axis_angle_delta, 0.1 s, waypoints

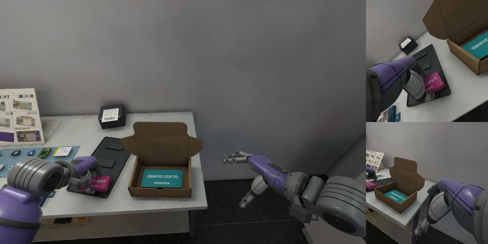R 439 -139 124, 13 50 -85, 94 20 26, 96, tips 15 -12 123, 21 106 124, 4 106 125, -13 107 122. L 487 287 33, -2 -1 -100, -100 -1 2, 24, tips 15 -20 124, 15 -73 125, 6 -44 69, -10 -40 61. Base. Camera 190 0 548, 76 0 -65, 0 -100 0

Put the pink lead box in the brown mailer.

right position: 0.0 0.1 -0.1; thumb: 0.0 0.0 0.0; index: 0.0 0.0 0.0; ring: 0.0 0.0 0.0
left position: 0.6 -2.1 4.2; gripper: 1.0; thumb: 0.0 -1.1 -0.2; index: 0.1 1.0 -0.2; middle: 0.0 0.0 -0.3; ring: 0.0 -0.1 -0.2
base: 0.0 0.0 0.0
